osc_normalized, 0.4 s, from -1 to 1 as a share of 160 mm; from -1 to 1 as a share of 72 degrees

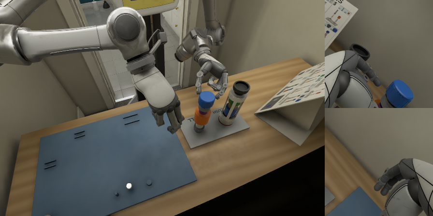R 594 -110 219, 0 0 -100, 96 27 0, 52, tips 13 16 134, 26 85 135, 7 85 135, -10 43 71. L 527 68 182, 69 -62 -36, -67 -74 0, 29, tips 14 -20 134, 17 -82 135, 7 -48 70, -11 -46 62. Base. Camera 845 -191 600, -59 18 -79, 33 94 -3

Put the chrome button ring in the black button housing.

[0.172, -0.601, -0.206, 0.003, -0.002, -0.170, -0.01, 0.000, 0.000, 0.000, 0.000, 0.000, 0.000, 0.000, 0.000, 0.000, 0.000, 0.000, 0.000, -0.308, 0.364, 0.164, 0.001, 0.001, -0.004, 0.31, -0.001, 0.009, 0.000, -0.004, -0.007, 0.002, 0.000, 0.004, 0.042, 0.000, 0.004, 0.029, 0.000, 0.000, 0.000]
